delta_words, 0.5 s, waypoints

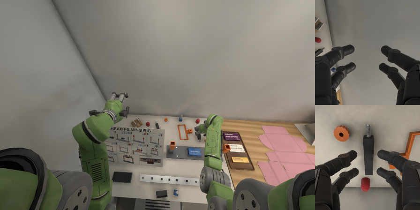R 338 808 388, 3 98 20, -100 2 5, 35, tips 19 -25 147, 18 25 146, -18 25 146, -18 -25 147. L -168 416 358, 6 50 87, 1 -87 50, 46, tips 19 31 146, 18 -31 146, -18 -30 146, -18 31 147. Base. Camera 1670, 0 77 64, 100 0 0

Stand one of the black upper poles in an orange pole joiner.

R left 3 down 44 away 2 tipaway 1 cw 1 tipleft 1 open 1t500499500i500500500m500500500r500500500 L right 0 tipaway 0 close 1t500499500i500500500m500500500r500500500 B500500500
